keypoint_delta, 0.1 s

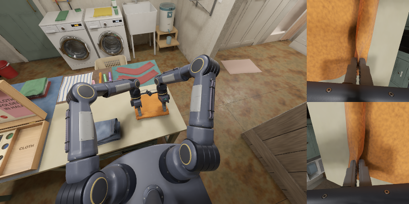R 82 704 410, 15 84 -53, -23 55 80, 4. L -95 704 374, 15 84 -53, 23 -55 -80, 5. Base. Head -16 56. Camera 1556, 0 83 56, 100 0 0

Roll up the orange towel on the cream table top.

R503492487493520528494510523 L504492486492520530494511525 B500500500
